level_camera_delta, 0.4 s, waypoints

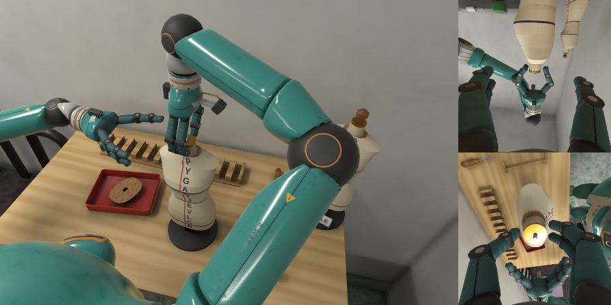R -69 466 508, -1 100 1, -35 0 -94, 46, tips 0 -32 145, 12 30 146, -12 31 147. L -182 497 547, 94 0 -35, 35 -1 94, 126, tips 0 75 146, 12 -74 147, -12 -74 146. Base. Camera 834, 3 70 71, 100 -5 0

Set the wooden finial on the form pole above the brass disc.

R500493500500500500502t500499500i500502500m500501500 L500500500500500500499t500500500i500500500m500500500
